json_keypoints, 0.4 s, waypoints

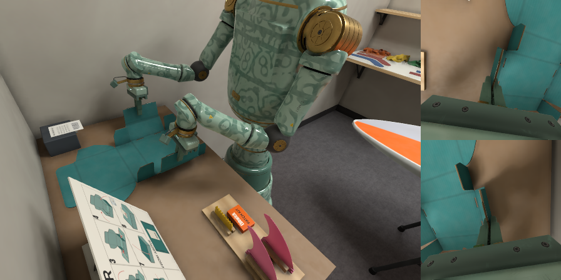R 498 -219 882, 4 16 -99, 23 -96 -15, 2. L 418 119 885, 12 -13 -98, 23 -96 15, 2. Base. Camera 585 665 1422, -36 -69 -62, -91 40 8
{"right": {"points": [493.1, -238.2, 1000.7, 495.5, -207.8, 884.1, 500.7, -229.3, 880.8]}, "left": {"points": [404.0, 134.2, 1003.3, 421.0, 108.3, 886.8, 415.8, 129.8, 883.5]}, "base": [0.0, 0.0, 0.000]}

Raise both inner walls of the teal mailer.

{"right": {"points": [495.1, -247.6, 994.3, 497.0, -216.1, 878.1, 501.6, -235.2, 874.7]}, "left": {"points": [401.3, 144.0, 996.8, 419.6, 116.6, 880.9, 414.8, 135.7, 877.4]}, "base": [0.0, -0.2, 0.000]}
